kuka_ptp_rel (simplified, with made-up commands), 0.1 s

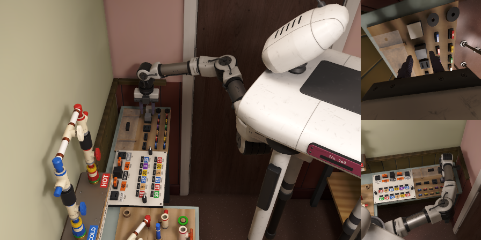R joints 51 98 -107 77 -78 75 80, 827 -146 62, 0 1 -100, -84 -55 -1, 43. Torso joints 619. Base. Camera -33 845 1156, 42 -62 -66, -82 -57 1

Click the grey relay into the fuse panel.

PTP_REL {A1 -0.17, A2 -0.74, A3 -0.54, A4 -0.27, A5 -0.51, A6 -0.64, A7 -0.03}
